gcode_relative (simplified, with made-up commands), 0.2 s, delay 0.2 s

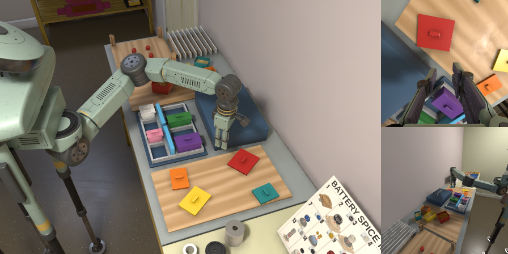R 763 76 124, 0 0 -100, -51 -86 0, 33. Base. Camera 602 -815 1082, 3 71 -70, 100 -5 -1

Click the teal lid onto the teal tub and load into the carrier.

G91 G1 X28.7 Y-34.3 Z-5.0 A0.0 B-0.1 C-8.4 S32.1
